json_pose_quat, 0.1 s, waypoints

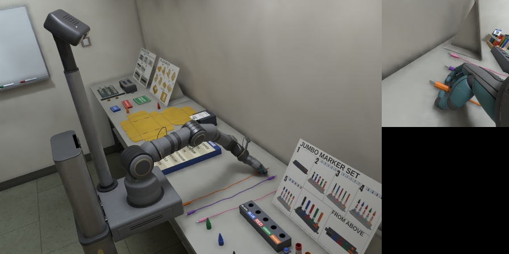R 653 68 3, 54 1 -84, 2 -100 0, 13, tips 14 22 90, 14 58 92, 5 37 62. Base. Camera -108 -1091 981, 31 84 -45, 90 -41 -14
{"arm": {"position": [0.653, 0.068, 0.003], "rotation": [0.004, -0.960, -0.007, -0.279], "gripper": 0.013, "thumb": [0.014, 0.022, 0.090], "index": [0.014, 0.058, 0.092], "middle": [0.005, 0.037, 0.062]}, "base": [0.000, 0.000, 0.000]}

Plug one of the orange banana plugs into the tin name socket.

{"arm": {"position": [0.653, 0.068, 0.000], "rotation": [0.000, -0.959, -0.009, -0.284], "gripper": 0.014, "thumb": [0.014, 0.021, 0.090], "index": [0.015, 0.058, 0.092]}, "base": [0.000, -0.001, 0.000]}
